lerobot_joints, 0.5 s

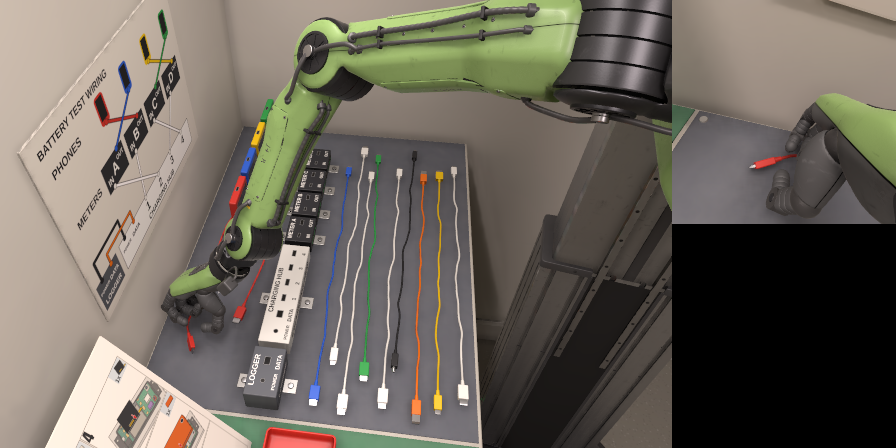R joints -52 62 75 -25 147, 162 -655 22, 31 4 -95, -2 -100 -5, 13, tips 17 27 106, 17 67 107, 6 44 75, -10 41 66. Torso joints 849. Base. Camera 581 -275 824, -66 -21 -73, -30 95 0
{"j1.pos": -51.5, "j2.pos": 61.6, "j3.pos": 74.9, "j4.pos": -24.9, "j5.pos": 147.0, "grip.pos": 14, "thumb_x.pos": 17.3, "thumb_y.pos": 27.2, "thumb_z.pos": 106.4, "index_x.pos": 17.4, "index_y.pos": 66.9, "index_z.pos": 107.3, "middle_x.pos": 6.5, "middle_y.pos": 43.6, "middle_z.pos": 74.7, "ring_x.pos": -10.0, "ring_y.pos": 40.8, "ring_z.pos": 65.9, "t1.pos": 849.4, "forward.pos": 0.0, "left.pos": 0.0, "turn_left.pos": 0.0}

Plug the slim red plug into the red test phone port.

{"j1.pos": -47.5, "j2.pos": 59.7, "j3.pos": 66.3, "j4.pos": -10.7, "j5.pos": 136.3, "grip.pos": 6, "thumb_x.pos": 17.3, "thumb_y.pos": 32.2, "thumb_z.pos": 106.4, "index_x.pos": 17.6, "index_y.pos": 61.3, "index_z.pos": 107.4, "middle_x.pos": 5.9, "middle_y.pos": 43.5, "middle_z.pos": 74.5, "ring_x.pos": -10.0, "ring_y.pos": 40.9, "ring_z.pos": 66.0, "t1.pos": 849.4, "forward.pos": 0.0, "left.pos": 0.0, "turn_left.pos": 0.0}
